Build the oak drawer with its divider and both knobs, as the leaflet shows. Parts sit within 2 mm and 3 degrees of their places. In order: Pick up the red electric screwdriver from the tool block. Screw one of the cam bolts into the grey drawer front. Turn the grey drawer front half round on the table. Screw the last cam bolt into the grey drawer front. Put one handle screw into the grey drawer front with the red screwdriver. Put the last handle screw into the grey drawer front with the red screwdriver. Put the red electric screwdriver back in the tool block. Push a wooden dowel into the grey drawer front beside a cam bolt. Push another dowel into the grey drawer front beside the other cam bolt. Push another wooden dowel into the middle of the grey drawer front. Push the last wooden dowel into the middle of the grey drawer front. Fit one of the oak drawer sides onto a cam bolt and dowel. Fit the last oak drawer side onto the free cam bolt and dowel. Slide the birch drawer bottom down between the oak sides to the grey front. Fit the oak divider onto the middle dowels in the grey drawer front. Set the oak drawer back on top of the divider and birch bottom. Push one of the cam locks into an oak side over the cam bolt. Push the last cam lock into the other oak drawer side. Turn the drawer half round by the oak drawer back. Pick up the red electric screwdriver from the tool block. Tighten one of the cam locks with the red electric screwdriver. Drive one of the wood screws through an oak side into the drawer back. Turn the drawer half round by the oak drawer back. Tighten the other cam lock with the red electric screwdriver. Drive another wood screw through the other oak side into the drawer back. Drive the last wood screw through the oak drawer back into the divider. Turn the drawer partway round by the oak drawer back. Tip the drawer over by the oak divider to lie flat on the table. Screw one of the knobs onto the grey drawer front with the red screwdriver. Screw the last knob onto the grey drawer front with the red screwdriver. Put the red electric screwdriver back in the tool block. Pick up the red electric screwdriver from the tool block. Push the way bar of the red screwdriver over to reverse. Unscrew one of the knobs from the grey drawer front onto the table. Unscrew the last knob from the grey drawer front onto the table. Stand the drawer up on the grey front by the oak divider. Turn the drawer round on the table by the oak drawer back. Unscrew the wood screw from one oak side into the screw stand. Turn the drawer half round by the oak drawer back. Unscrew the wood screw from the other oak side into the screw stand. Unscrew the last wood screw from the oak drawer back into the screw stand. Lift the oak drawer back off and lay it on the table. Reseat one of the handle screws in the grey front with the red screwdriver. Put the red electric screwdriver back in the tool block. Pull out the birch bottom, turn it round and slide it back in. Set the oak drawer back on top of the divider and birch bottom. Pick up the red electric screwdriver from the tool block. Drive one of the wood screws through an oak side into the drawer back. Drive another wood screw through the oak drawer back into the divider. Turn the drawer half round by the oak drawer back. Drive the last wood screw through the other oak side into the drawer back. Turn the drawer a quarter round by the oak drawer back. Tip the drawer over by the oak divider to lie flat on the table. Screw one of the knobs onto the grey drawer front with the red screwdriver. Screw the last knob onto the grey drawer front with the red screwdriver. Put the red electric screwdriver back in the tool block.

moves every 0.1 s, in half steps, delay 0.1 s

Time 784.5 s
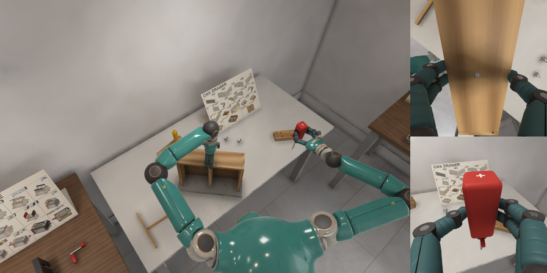C554 R615768452464528589592498538034t500478642i512529647m488529647e682735344 L501782424500600500523500597087t500552646i512447647m488448646e444734375

L501500488500562500500
L496500491500558500500
L485500505500544500500
L472500516500530500500
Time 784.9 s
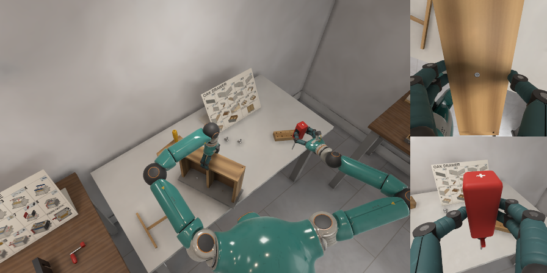C554 R615768452464528589592498538034t500478642i512529647m488530647e682735344 L501782422500600500559500581088t500553646i512447647m488448646e443734374

L458500529500518500500
L453500536
L455500533500500500500
L465500525500494500500
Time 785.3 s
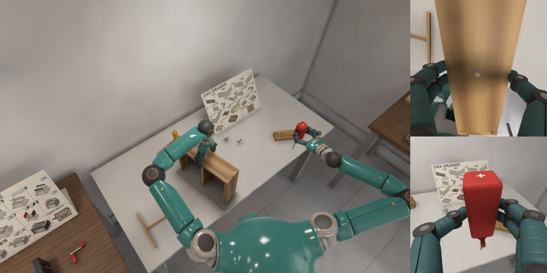C554 R616768452464528589592498538034t500478642i512529647m488530647e682735344 L495782425500600500569500573087t500553646i512448647m488448646e442736374

L478500515502490500500
L488500509501490502500
hold
hold
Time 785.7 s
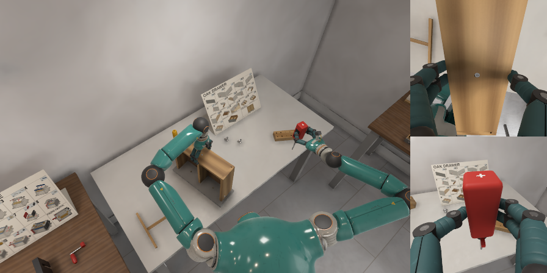C554 R616768452464528589592498538034t500478642i512529647m488530647e682735344 L490782429501600500566500575088t500553646i512448647m488448646e441736374

hold
Lt500473498i500522499m500522499
Lt500499500i500500501m500500501
Lt500501500i500499500m500499500
Lt500502500i500498500m500498500
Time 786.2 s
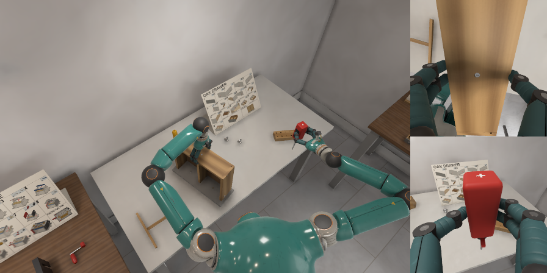C554 R615768452464528589592498538034t500478642i512529647m488530647e682735344 L490782430500600500566500576091t500555645i512446647m488447647e441736374

Lt500503500i500497500m500497500
Lt500508500i500492500m500493500
Lt500511500i500490500m500490500
Lt500507500i500494500m500494500
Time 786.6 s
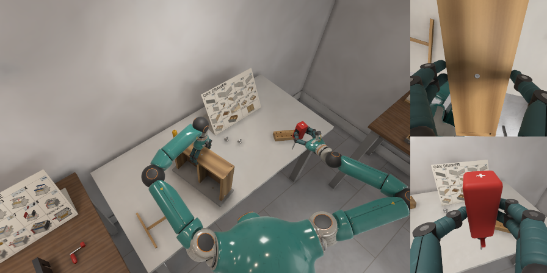C554 R615768452464528589592498538034t500478642i512529647m488530647e682735344 L489782430500600500565500576098t500558645i512443647m488443647e441736374

Lt500502500
hold
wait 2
L500490500
L500478500
